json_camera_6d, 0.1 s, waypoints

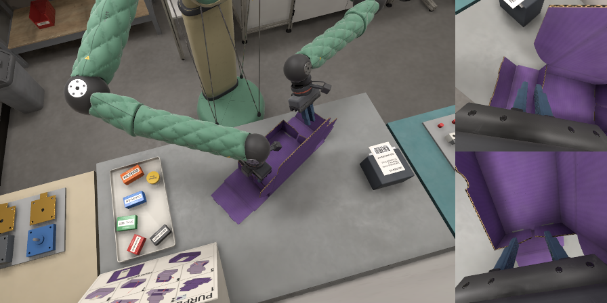R 95 79 915, 8 41 91, 69 63 -35, 54. L 303 -117 940, 37 73 57, -73 61 -30, 15. Base. Camera 1802, -8 -41 -91
{"right": {"position": [0.095, 0.079, 0.915], "rotation": [0.721, -0.652, 0.234, 0.688, 0.634, -0.352], "gripper": 0.054}, "left": {"position": [0.303, -0.117, 0.940], "rotation": [0.568, 0.303, -0.765, -0.734, 0.607, -0.304], "gripper": 0.015}, "base": [0.000, 0.000, 0.000]}

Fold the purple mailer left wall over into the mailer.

{"right": {"position": [0.095, 0.082, 0.925], "rotation": [0.719, -0.656, 0.232, 0.692, 0.639, -0.336], "gripper": 0.056}, "left": {"position": [0.342, -0.156, 0.961], "rotation": [0.638, 0.324, -0.699, -0.729, 0.548, -0.410], "gripper": 0.015}, "base": [0.000, 0.000, -0.001]}
